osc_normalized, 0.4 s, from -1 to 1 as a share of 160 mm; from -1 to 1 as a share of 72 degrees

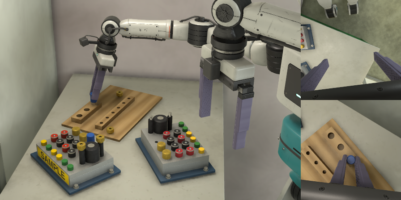R 483 -697 65, 26 -4 -96, -15 -99 0, 22. L 437 57 343, 0 0 -100, 0 100 0, 128. Base. Camera 946 826 894, -36 -80 -47, -91 40 1

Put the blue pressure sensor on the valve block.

[-0.018, 0.076, 0.387, 0.000, -0.001, 0.095, 0.80, 0.000, 0.000, 0.000, 0.000, 0.000, 0.000, -1.00, 0.000, 0.000, 0.000]
